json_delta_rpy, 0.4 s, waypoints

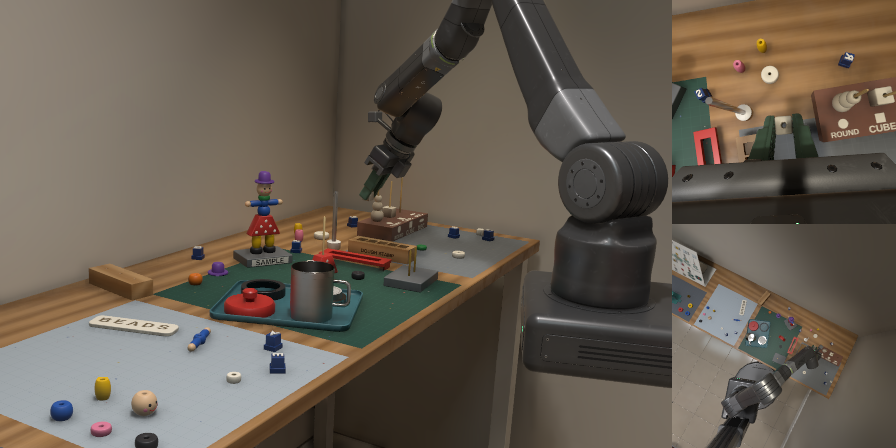R 507 -484 120, 47 -20 -86, -39 -92 0, 19. Base. Camera 222 1256 458, 20 -95 -23, -98 -21 4

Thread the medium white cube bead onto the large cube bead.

{"arm": {"position": {"x": -0.1, "y": -0.7, "z": 44.8}, "rotation": {"roll": 0.1, "pitch": -0.3, "yaw": 0.0}, "grip": 0.15}, "base": {"forward": 0.0, "left": -0.5, "turn_left": 0.0}}
